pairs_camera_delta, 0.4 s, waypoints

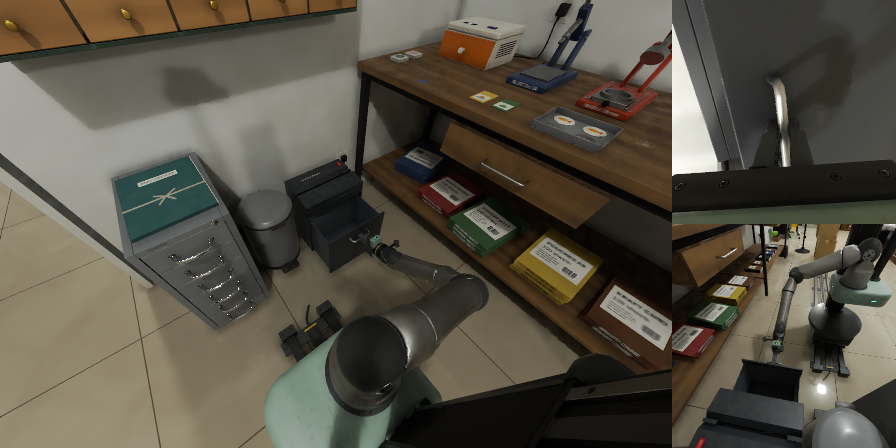R 123 63 1159, -56 -39 73, 18 80 57, 10. Camera 1156, 0 -64 -77

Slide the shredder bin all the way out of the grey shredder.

position x=+14 y=+15 z=-11 rotation rx=-0.2 ry=+0.2 rz=+0.1 grip=-1
